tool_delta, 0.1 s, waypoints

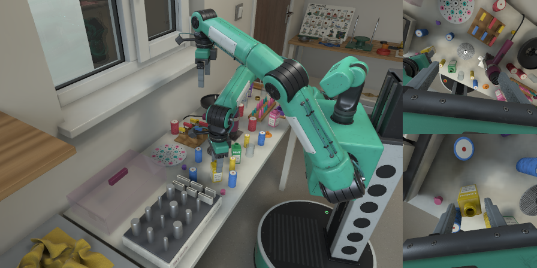R 57 706 834, -1 100 1, -23 -1 97, 53. L 11 448 1038, 0 100 0, 20 0 98, 110. Base. Camera 783, 0 56 83, 100 0 0

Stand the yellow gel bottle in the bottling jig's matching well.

R500500509500500501500 L500500500500500500500
